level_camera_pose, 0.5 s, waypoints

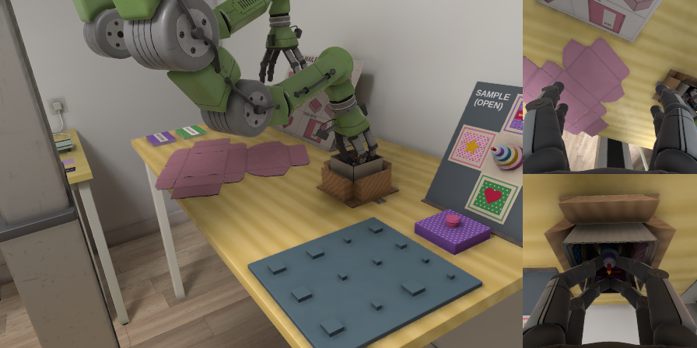R 212 396 960, 28 95 14, -46 0 89, 13, tips 19 -15 146, 18 15 146, -18 6 146, -18 -6 146. L 46 227 1222, 0 100 0, 73 0 -69, 126, tips 18 74 147, 18 -74 147, -18 -74 147, -18 74 147. Base. Camera 476, -4 39 92, 99 10 0
R553599490528595514454500589013t500500500i500500500m500500500r500500500 L511557556500600500573500431126t500500500i500500500m500500500r500500500 B500500500

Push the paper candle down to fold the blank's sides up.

R553599490527595514454500589000t500506498i500492497m500493497r500507497 L511557555
